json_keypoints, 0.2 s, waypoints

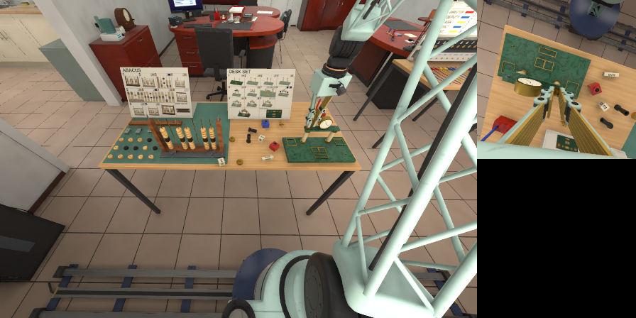R 708 -155 929, 0 0 -100, -18 98 0, 14. Base. Camera 55 211 1447, 62 1 -79, 1 -100 0
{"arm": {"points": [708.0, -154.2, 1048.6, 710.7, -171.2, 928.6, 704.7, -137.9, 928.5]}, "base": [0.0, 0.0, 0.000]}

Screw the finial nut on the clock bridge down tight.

{"arm": {"points": [708.0, -154.3, 1049.6, 707.5, -167.9, 929.6, 707.9, -141.3, 929.6]}, "base": [0.0, -0.1, 0.000]}
